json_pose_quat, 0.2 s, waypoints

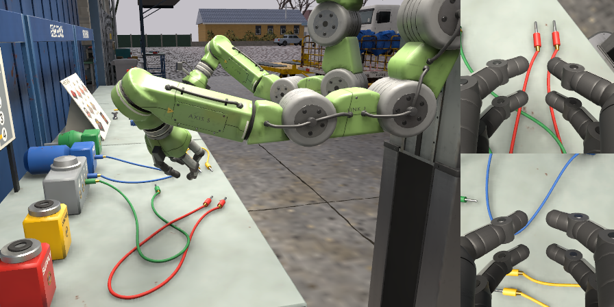R 495 -480 199, 62 16 -77, 25 -97 0, 16, tips 18 -16 147, 18 16 146, -18 16 147, -18 -16 147. L 516 -40 142, -36 -54 -76, -83 56 0, 16, tips 18 16 146, 18 -16 147, -18 -16 147, -18 17 147. Base. Camera 601 823 427, -21 -94 -28, -98 22 -1
{"right": {"position": [0.495, -0.480, 0.199], "rotation": [0.042, -0.933, -0.117, -0.339], "gripper": 0.016, "thumb": [0.018, -0.016, 0.147], "index": [0.018, 0.016, 0.146], "middle": [-0.018, 0.016, 0.147], "ring": [-0.018, -0.016, 0.147]}, "left": {"position": [0.516, -0.040, 0.142], "rotation": [0.309, 0.441, -0.827, 0.165], "gripper": 0.016, "thumb": [0.018, 0.016, 0.146], "index": [0.018, -0.016, 0.147], "middle": [-0.018, -0.016, 0.147], "ring": [-0.018, 0.017, 0.147]}, "base": [0.000, 0.000, 0.000]}

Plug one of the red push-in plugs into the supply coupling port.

{"right": {"gripper": 0.015, "middle": [-0.018, 0.017, 0.147], "ring": [-0.018, -0.017, 0.147]}, "left": {"position": [0.509, -0.049, 0.133], "rotation": [0.307, 0.445, -0.824, 0.165], "gripper": 0.015, "index": [0.018, -0.015, 0.146]}, "base": [0.000, -0.001, 0.000]}
